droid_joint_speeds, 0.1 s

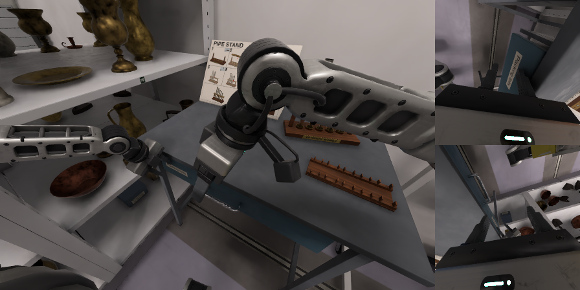R joints 90 9 -74 111 -86 87 27, 297 93 945, -3 31 -95, -97 23 11, 80. L joints 96 81 -120 116 73 -42 116, 423 329 763, 41 -21 -89, 87 -20 44, 39. Torso joints 309. Base. Camera 121 27 1192, 73 23 -64, 30 -95 0

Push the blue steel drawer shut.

[0.01, 0.00, 0.01, 0.04, -0.01, 0.00, 0.04, 0.28, 0.39, 0.16, 0.40, 0.16, 0.68, -0.95, -0.34, 0.28, 0.001, -0.003, 0.000, 0.01]
